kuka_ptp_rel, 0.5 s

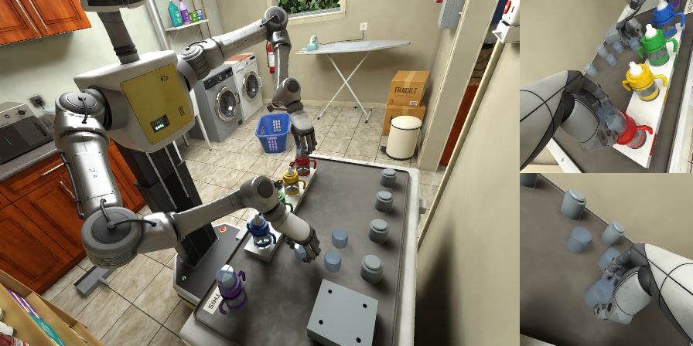R joints 54 41 -80 100 23 -69 89, 665 -120 40, 0 0 -100, 100 -6 0, 40, tips 14 22 134, 26 79 135, 7 79 136, -11 75 132. L joints 86 78 -123 128 14 -23 79, 531 234 150, 1 0 -100, -77 64 -1, 38, tips 14 -23 134, 26 -77 135, 6 -77 134, -12 -73 131. Torso joints 826. Base. Camera 853 -501 658, -48 64 -60, 86 49 -16

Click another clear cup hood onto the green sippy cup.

R: PTP_REL {A1 4.60, A2 3.69, A3 1.89, A4 8.32, A5 5.33, A6 -5.84, A7 0.04}
R: GRIP(23.3)
R: SET_thumb({thumb_x 2.6, thumb_y 15.3, thumb_z -8.7})
R: SET_index({index_x -1.3, index_y -12.8, index_z -4.9})
R: SET_middle({middle_x -0.9, middle_y -9.4, middle_z -2.7})
R: SET_ring({ring_x 0.0, ring_y -2.9, ring_z 0.0})
L: PTP_REL {A1 -0.25, A2 1.99, A3 3.21, A4 6.87, A5 -0.13, A6 -14.10, A7 10.77}
L: GRIP(23.4)
